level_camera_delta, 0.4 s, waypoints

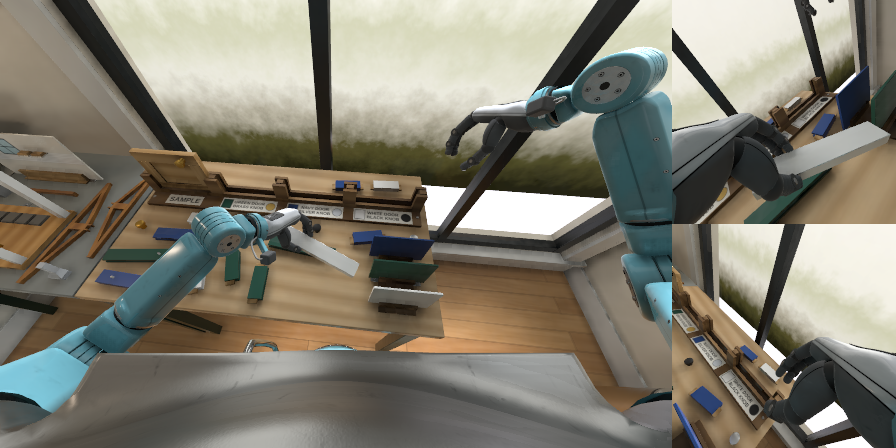R 268 322 393, -30 95 -11, -21 5 98, 36, tips 15 21 124, 24 72 125, 6 73 125. L -86 502 288, 31 95 -4, -42 10 -90, 30, tips 14 -23 124, 25 -69 125, 7 -68 125. Base. Head 0 56. Camera 634, 0 83 56, 100 0 0

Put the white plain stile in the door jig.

R390500527445522539488t499501501i499499501m500498501 L506408561524518513486t506460483i497521493m499519492
